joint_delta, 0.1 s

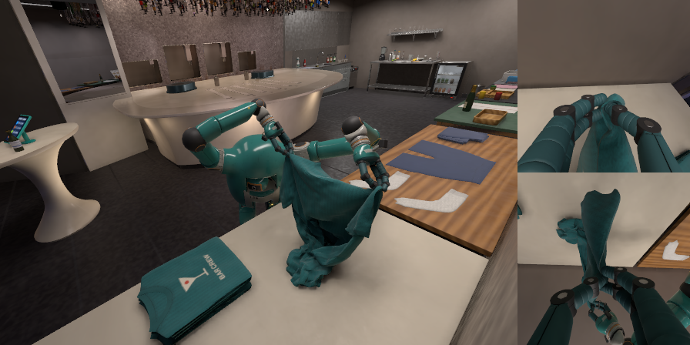R joints 154 42 -54 115 98 -89 -16, 323 108 378, 49 45 -75, -68 73 0, 0, tips 0 -4 146, 12 5 148, -12 2 146. L joints 123 87 -55 100 -109 81 -24, 641 325 380, 82 6 -58, 26 -92 27, 0, tips 0 8 146, 12 -3 147, -12 -5 147. Torso joints 362. Base. Camera 1208 -71 788, -88 5 -48, 9 99 -6

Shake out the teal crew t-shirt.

R497493503495499508487500t500528482i500477487m500480488 L503527491516508499506501t500472482i500523487m500521488 B500503485
